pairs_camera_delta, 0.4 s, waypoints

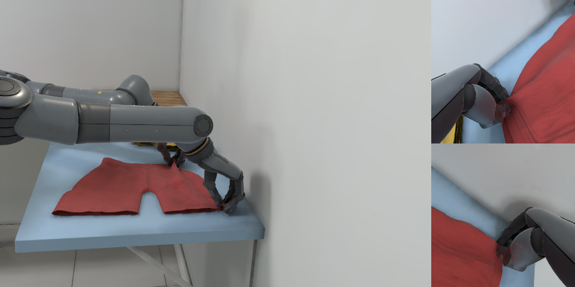R 12 135 1041, -7 94 32, 97 -1 23, 0, tips 18 44 120, 24 58 123, 6 58 124, -13 54 121. L -119 50 1258, -5 95 32, -98 2 -21, 1, tips 17 -42 121, 25 -59 124, 6 -60 124, -13 -55 121. Base. Camera 478, 7 -94 -32

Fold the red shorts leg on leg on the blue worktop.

R: position x=-1 y=+3 z=+0 rotation rx=-0.1 ry=-0.1 rz=+0.5 thumb thumb_x=+4 thumb_y=+27 thumb_z=-15 index index_x=-2 index_y=-19 index_z=-8 middle middle_x=+0 middle_y=-11 middle_z=-5 ring ring_x=+0 ring_y=+0 ring_z=+0 | L: position x=-1 y=+4 z=+2 rotation rx=-0.1 ry=-0.2 rz=+0.6 grip=-1 thumb thumb_x=+5 thumb_y=-28 thumb_z=-15 index index_x=-2 index_y=+20 index_z=-9 middle middle_x=+0 middle_y=+12 middle_z=-5 ring ring_x=+0 ring_y=+0 ring_z=+0 | base forward=+0 left=+0 turn_left=+0.0
